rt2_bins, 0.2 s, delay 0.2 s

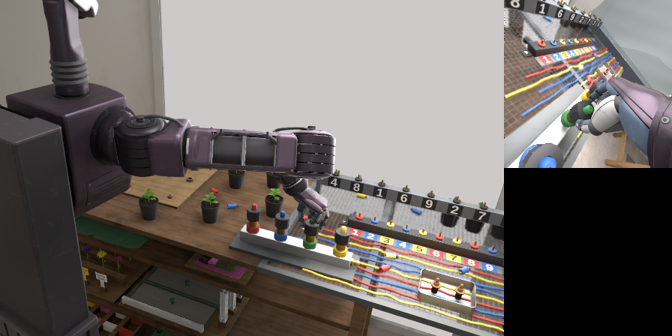R 455 -363 115, 1 2 -100, 39 -92 -1, 19, tips 12 18 104, 13 62 105, 6 37 53, -8 35 47, -18 35 43. Base. Camera -483 -734 773, 77 46 -45, 53 -84 5

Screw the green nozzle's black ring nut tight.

0 128 129 128 128 128 67 243 128 128 128 128 128 128 128 128 128 128 128 128 128 128 128 128 128 128
